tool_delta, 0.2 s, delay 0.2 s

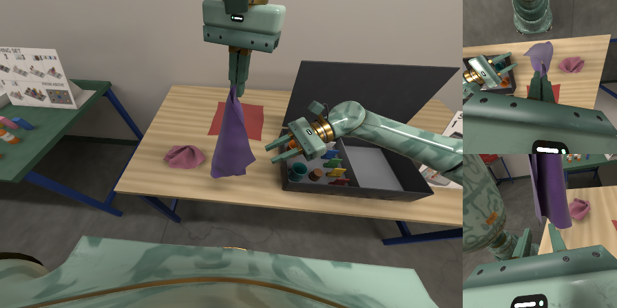R 117 361 254, -88 41 -23, -25 0 97, 34. L 12 174 278, -5 99 -12, -92 0 40, 2. Base. Head 5 55. Camera 606, 0 82 57, 100 0 0

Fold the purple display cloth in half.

R500490506495504503500 L500500500500500500498 B500500500 E500500
